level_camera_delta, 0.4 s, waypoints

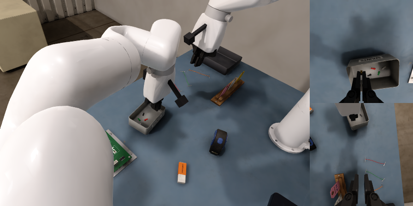R 192 405 621, -17 98 -12, -61 -1 79, 12. L 51 500 475, 0 100 0, -69 0 -72, 3. Camera 572, 7 72 69, 100 -9 0

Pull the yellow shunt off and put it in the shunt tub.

R500500500500498500500 L500530500500500501497
